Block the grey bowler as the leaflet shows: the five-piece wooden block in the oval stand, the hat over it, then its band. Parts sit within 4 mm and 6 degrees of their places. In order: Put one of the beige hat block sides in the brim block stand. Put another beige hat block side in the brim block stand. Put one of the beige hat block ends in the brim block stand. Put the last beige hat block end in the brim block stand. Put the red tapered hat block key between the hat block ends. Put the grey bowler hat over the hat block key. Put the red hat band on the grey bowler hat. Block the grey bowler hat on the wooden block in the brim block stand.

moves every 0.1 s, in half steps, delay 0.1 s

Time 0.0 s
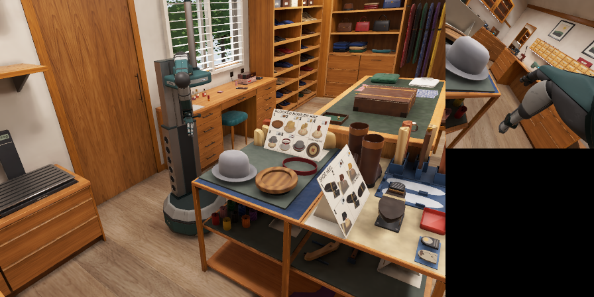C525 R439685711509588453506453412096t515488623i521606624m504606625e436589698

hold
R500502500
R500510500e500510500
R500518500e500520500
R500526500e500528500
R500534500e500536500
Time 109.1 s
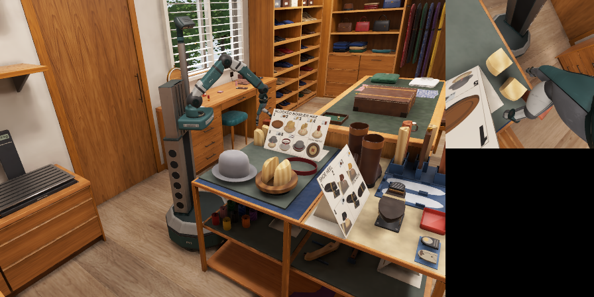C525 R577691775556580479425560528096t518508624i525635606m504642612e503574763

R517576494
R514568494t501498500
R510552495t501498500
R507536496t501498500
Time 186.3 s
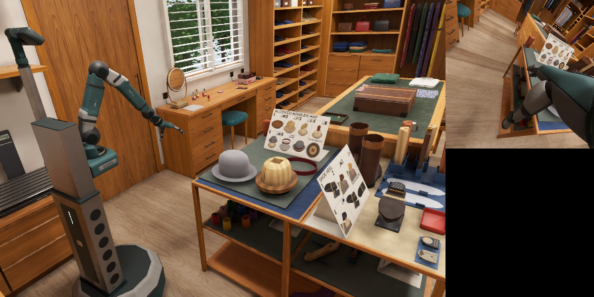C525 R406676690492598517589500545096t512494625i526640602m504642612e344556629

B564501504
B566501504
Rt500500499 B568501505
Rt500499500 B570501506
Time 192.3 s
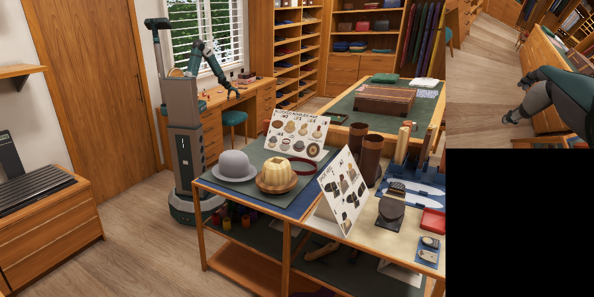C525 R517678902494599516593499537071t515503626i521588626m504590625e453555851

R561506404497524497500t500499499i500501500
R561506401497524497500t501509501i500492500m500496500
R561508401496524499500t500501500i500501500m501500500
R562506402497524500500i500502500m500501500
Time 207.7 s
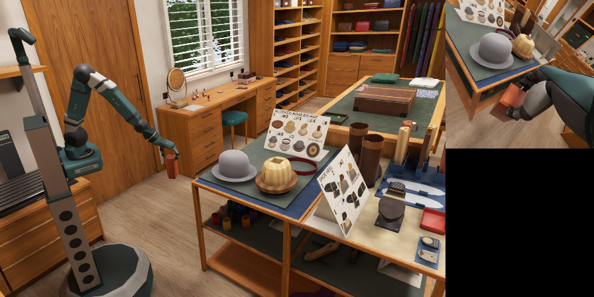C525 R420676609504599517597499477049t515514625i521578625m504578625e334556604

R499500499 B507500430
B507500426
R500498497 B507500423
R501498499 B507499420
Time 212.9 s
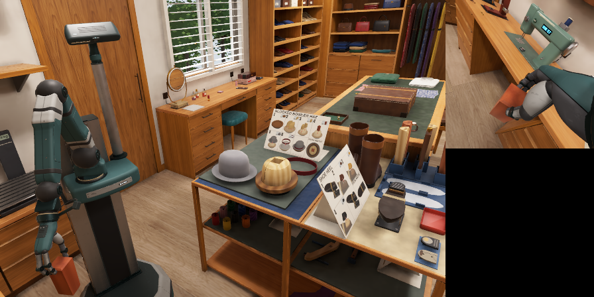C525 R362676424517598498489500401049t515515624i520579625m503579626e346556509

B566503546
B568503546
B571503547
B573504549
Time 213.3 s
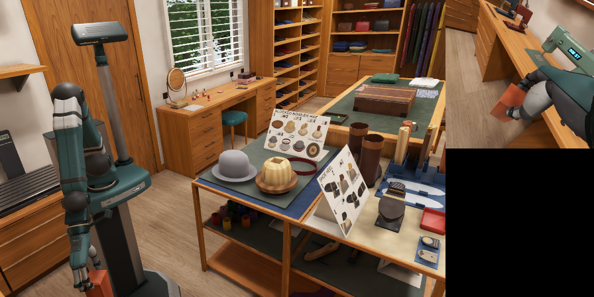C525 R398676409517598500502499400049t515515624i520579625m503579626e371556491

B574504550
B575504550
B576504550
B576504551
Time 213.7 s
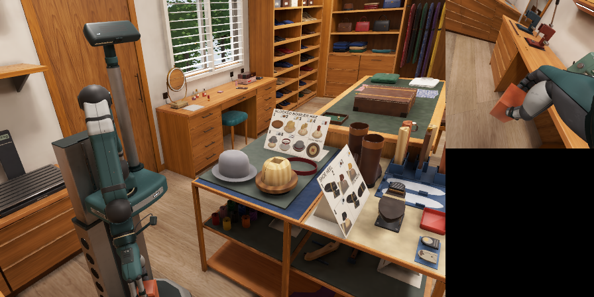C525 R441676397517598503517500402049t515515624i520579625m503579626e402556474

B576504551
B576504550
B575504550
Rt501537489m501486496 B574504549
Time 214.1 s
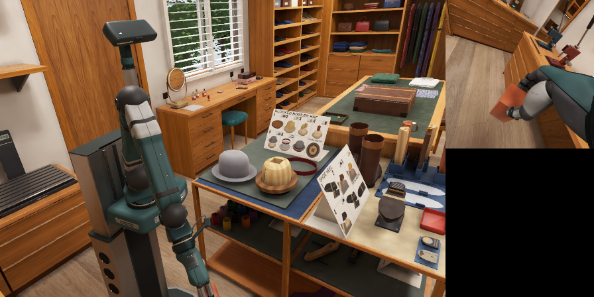C525 R486676392517598505533500405049t515515624i520579625m503579626e436556462

B572504548
B570503547
B568503545
B567503544
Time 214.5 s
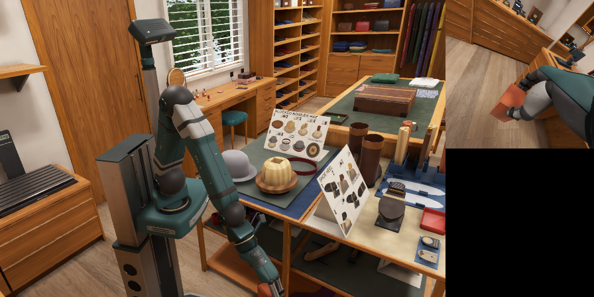C525 R530676394516598508546500411049t514515624i520579625m504579626e469556456

B563503543
B560503540
B557503538
B553502535
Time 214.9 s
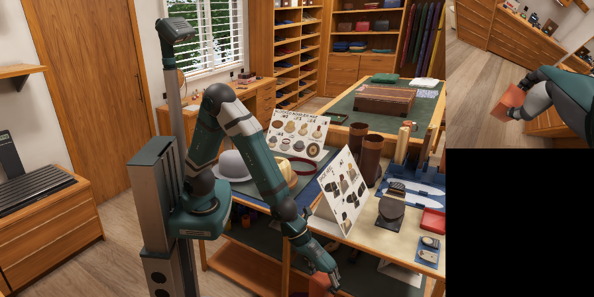C525 R564676400514598509556500417049t514515624i520578625m504579626e500556455

B549502532
B546502530
B541502527
B536501523
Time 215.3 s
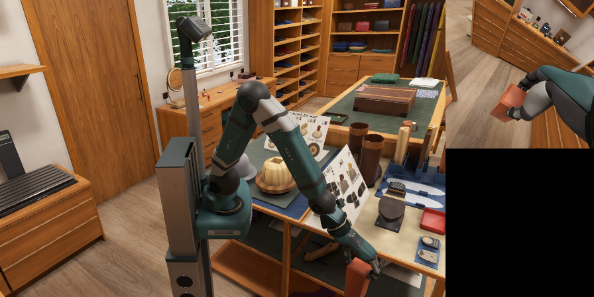C525 R597676410513598511566500425049t514515624i520578625m504579626e523556456

Rt504537489 B532501519
B527501516
R499498499 B522501513
B517501509
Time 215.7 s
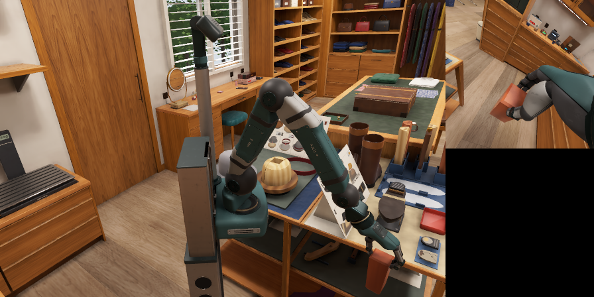C525 R615676418513598512571500429049t514515624i520579625m504579626e539556459

B512501506
B506501504
R499498501
hold
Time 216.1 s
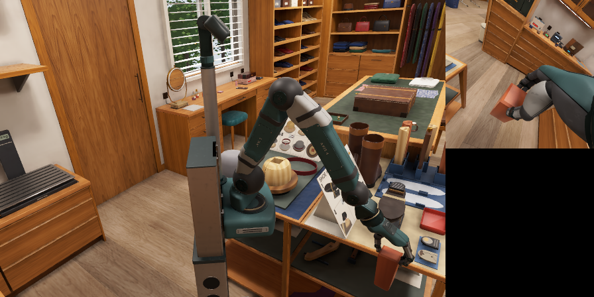C525 R622676420512599512572500430049t514515624i520579625m504579626e545556460

hold
hold
hold
hold
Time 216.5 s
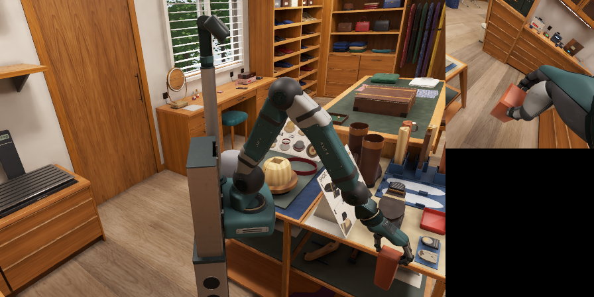C525 R622676420512598512572500431049t514515624i520579625m504579626e545556460

hold
R500480500
R500458500
R500432500
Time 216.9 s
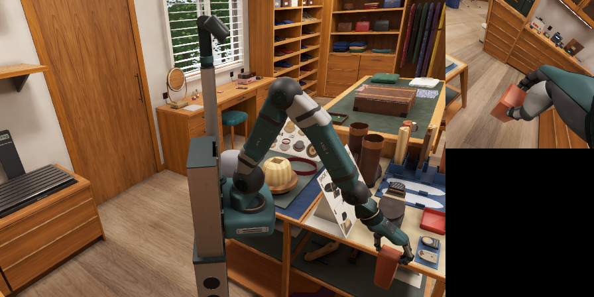C525 R622675420512598512572500431049t514515624i520579625m504579626e544556460

R500414500
R500398500
R499390501
R500386503
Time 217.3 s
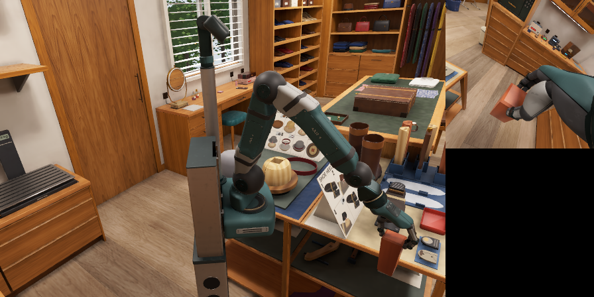C525 R622658420512598512572499431049t514515624i520579625m504579626e532552467

R502386507500498500500
R502388516500496500500
R504390525500494500500
R507394537500492500500
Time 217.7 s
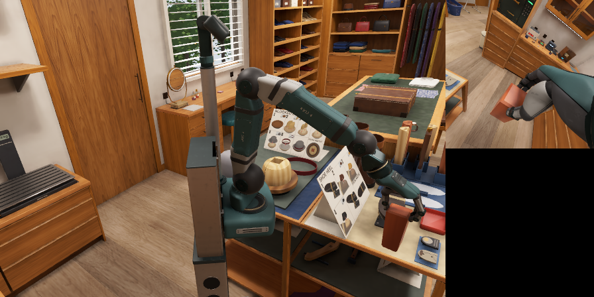C525 R622633422512598512573499432049t514515624i520579625m504579626e521550474

R508398546501488501500
R512406561501486501500
R513416573500482500500
R516426584500480500500
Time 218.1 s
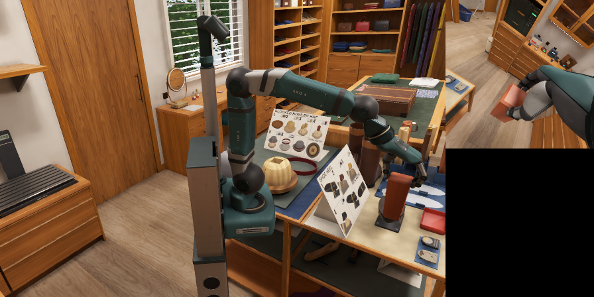C525 R623612431511599513578500438049t514515624i520579626m504579626e513550478

R517436593503478500500
R518448603503476500500
R520458607503474500500
R520468613503474500500
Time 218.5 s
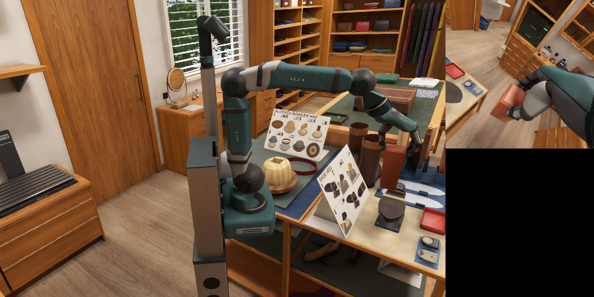C525 R626598450509599515587500451049t514515624i520579626m504579626e510550478

R520478615503474500500
R519484617503472500500
R516486620503472500500
R512488621501472499500
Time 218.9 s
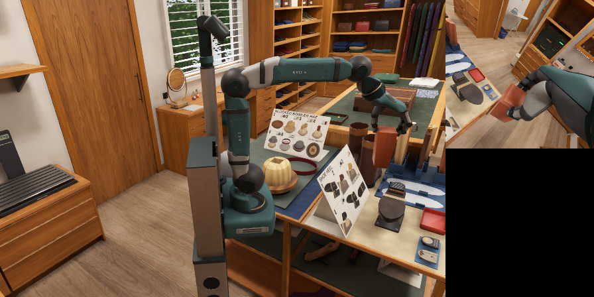C525 R630592472505598517595500469049t514515624i520579626m504579626e510550477

R507490620503472500500
R500488622503472500500
R495488622503472500500t505537489
R486488622501472499500
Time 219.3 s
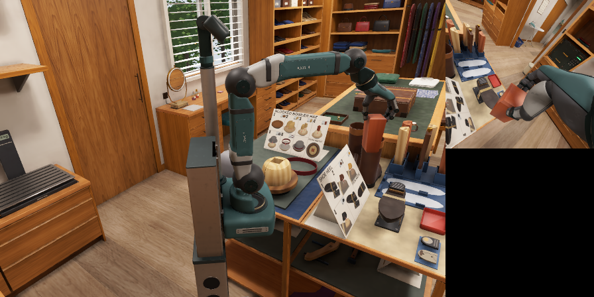C525 R631590496502598518599500488049t514515624i520579626m504579626e514550476

R481488619500472500500
R473488618500472500500
R469488608501474499500
R477494574503484500500
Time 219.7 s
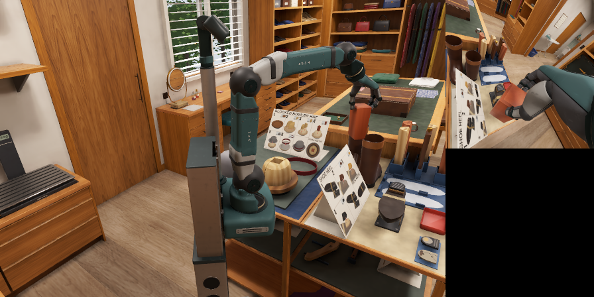C525 R628587519498598517600500509049t516515624i520579626m504579625e517550476

R488498533501494501500
Rt501537489i501475494
hold
hold
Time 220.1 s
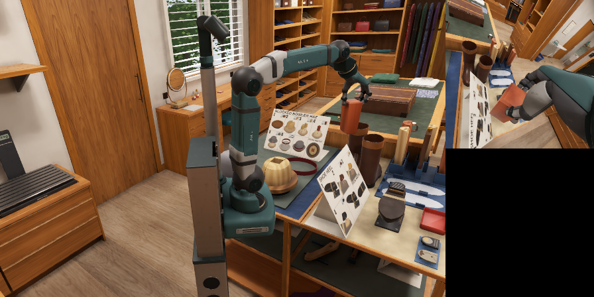C525 R625586528496598518599501516049t516515624i520579626m504579625e518550476

hold
R501500501
hold
hold
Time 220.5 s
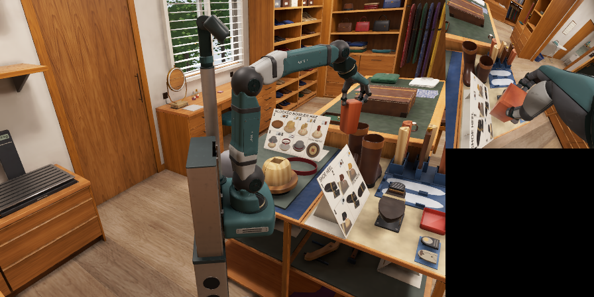C525 R625586529496598518599501516049t515514624i522578626m504579625e518550477

hold
R480494542500488500500
R460488583500478500500
R449486600500474500500
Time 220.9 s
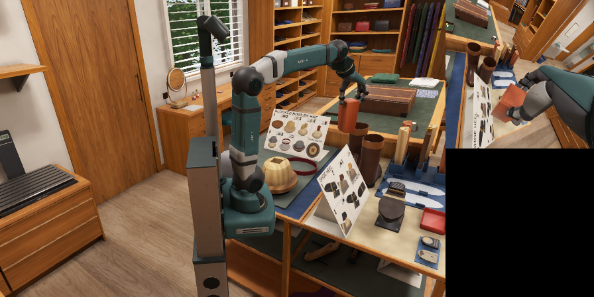C525 R622585534495598518598501522049t515514624i522578626m504579625e519550477

R442486599500474500500
R436488597501474501500
R429486595503474500500
R425488594501474501500t504537489i498476495
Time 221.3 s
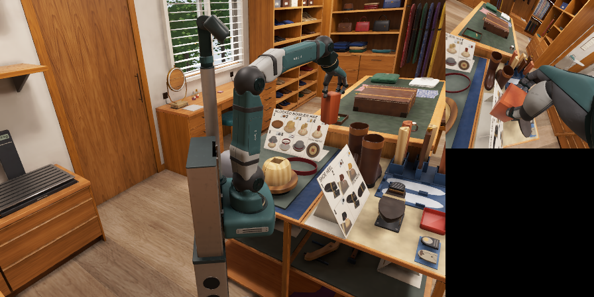C525 R611583554492598516592501540049t515514624i522578626m504579625e520550478

R423488593501474501500
R425492591501476501500
R422500591501476501500
R420510590501476501500
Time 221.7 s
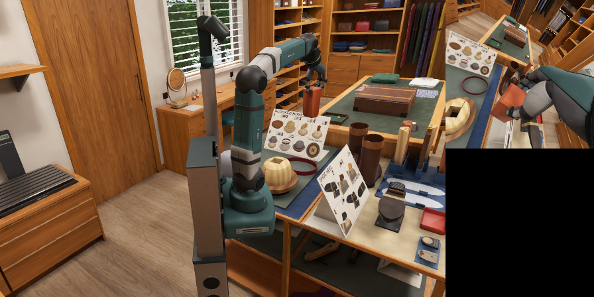C525 R596581573489598515583501556049t515515624i521579626m504579625e522550481

R423518587501476501500
R426530584501478501500
R430544580501478501500
R435560571501480499500
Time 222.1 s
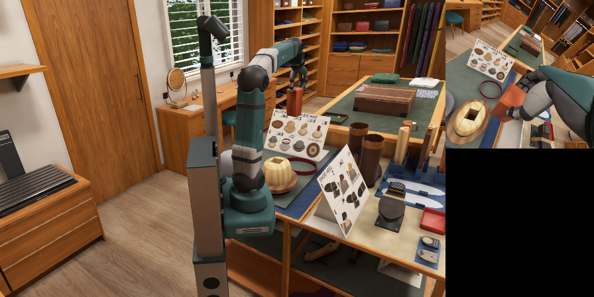C525 R581587590486598512572501569049t515515624i521579626m504579625e524551486

R442572564501482499500
R453580552500486500500
R460590542500490500500
R470598532501492501500
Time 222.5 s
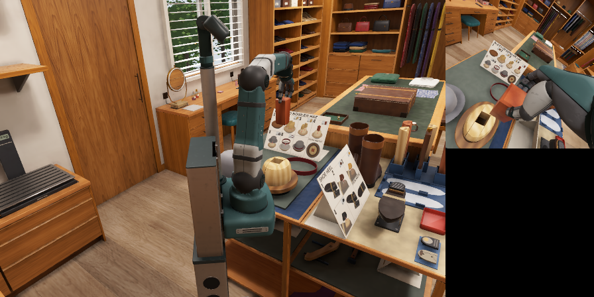C525 R571602603485598510563501578049t515515624i521579626m504579625e525552492

R477600522500494500500
R486600515
R492602509500498500500
R494602503
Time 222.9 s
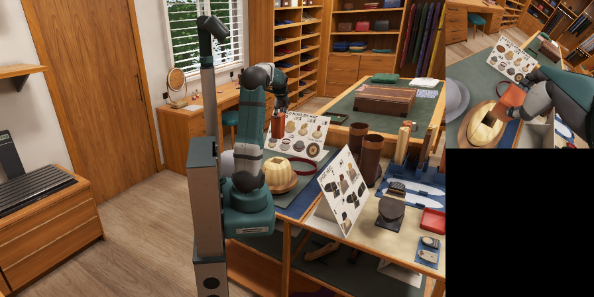C525 R567624607485598510560501580049t515515624i521579626m504579625e526553497

R497600500
R499592499
R500586500
R500566500
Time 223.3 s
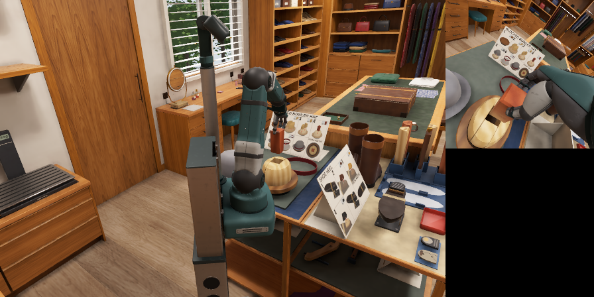C525 R566645608485598510560501580049t515515624i521579626m504579625e529555503

R500542497
R500520497
hold
hold
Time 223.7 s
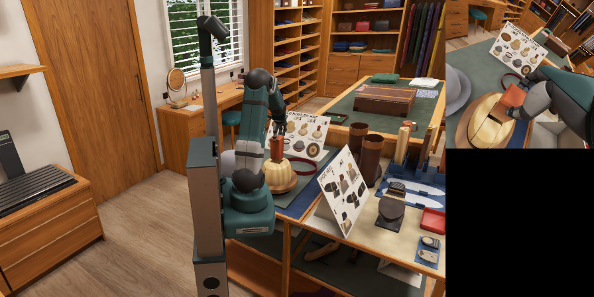C525 R566654607485598510560501580049t515515624i521579626m504579625e530557507

hold
hold
hold
R500496497
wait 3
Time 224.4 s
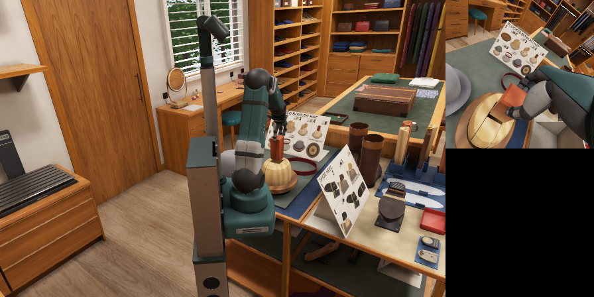C525 R566653607485598510560501580049t515515624i521579626m504579625e530557507

R500508500503500497500
R499518499504498498500
R499524499
R500528500501500499500
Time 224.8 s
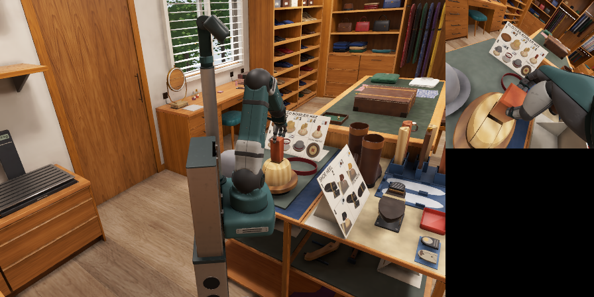C525 R566656607486598511559499580049t515515624i521579626m504579625e530557507

R500532500
R500536500500500500500
R500546500
R500554500
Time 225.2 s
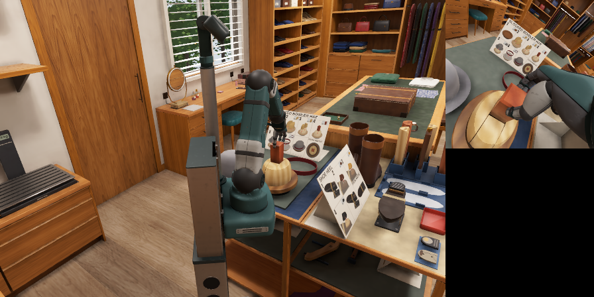C525 R566664607486598512559499581049t515515624i521579626m504579625e532559511

R501554499
R500550497
R500538497
R499530499
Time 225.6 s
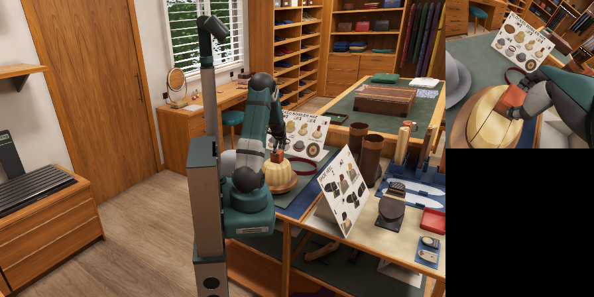C525 R566674607486598511559499581049t515515624i521579626m504579625e535562517

R499524499
R497524497
R500524497
R500526497
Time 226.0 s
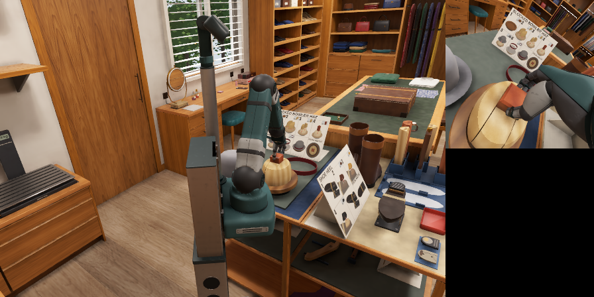C525 R566681607486598512559499581049t515515624i521579626m504579625e536565520

R499520499
R499512499
R500506497
hold
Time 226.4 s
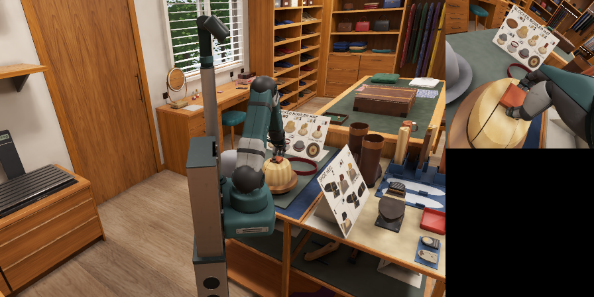C525 R566685607486598512559499581049t515515624i521579626m504579625e537567523

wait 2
Rt501520497i500487498m500493499
Rt499500500i500499500m500499500
Rt500498500i500502500m500502500
Rt500497500i500504500m500504500
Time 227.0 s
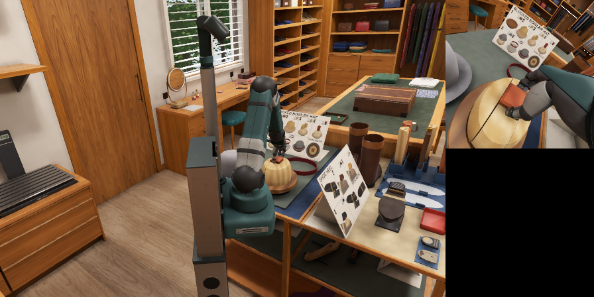C525 R566685607486598512559498581051t515513624i521579626m504579625e537567523

Rt500490499i500511500m500511500
R499502501t500487499i500513499m500516500
Rt500492500i500507500m500516500
Rt500498501m500513500
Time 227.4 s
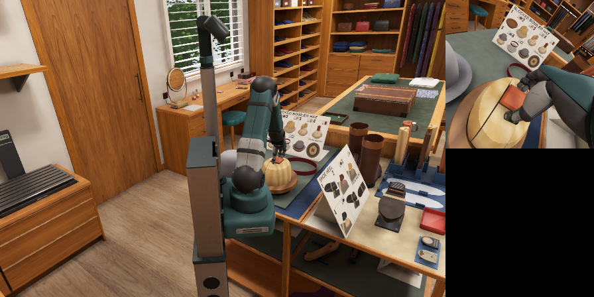C525 R566685607486598512559499581069t515504624i521589626m504587625e537567523

Rm500505500
Rt500502500i500499500m500496500
Rm500492501
hold
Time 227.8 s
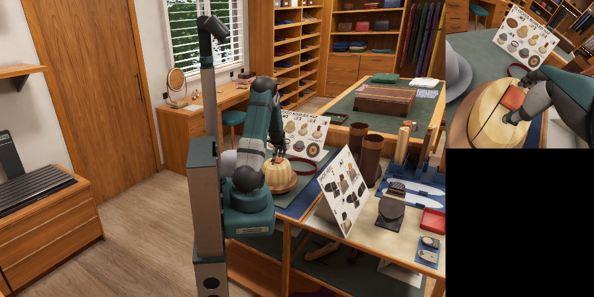C525 R566685607486598512559499581077t515502625i521591626m504598625e537567523

Rm500495500
R499492499t500511500i500489500m500489500
R499474499t500512500m500488500
R491458497503498497500t500512500i500489500m500488500
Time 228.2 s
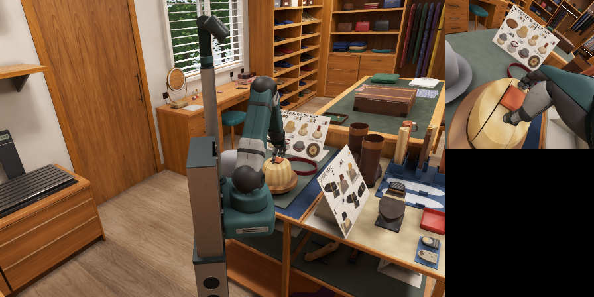C525 R566684607486598512559499581070t515505624i521588626m504590625e537566523

R479450496508494494500t500503500i500499500m500498500
R456474500518488490500t501514498i500491499m500495499
R428520501528480482500t500501500i500497500m500499500
R408552501536474479500t501513498i500489498m500493499
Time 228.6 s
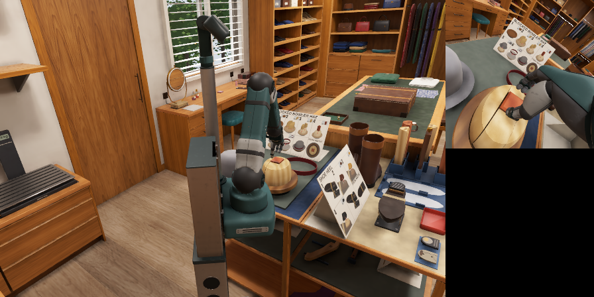C525 R562676607490598518555491583048t515516624i521578626m504581625e533562517

R401562500539472479500t499496501i500502500m500498500
R401564497540472481500
R401564497542474482500
R401564500543474483500t500497500
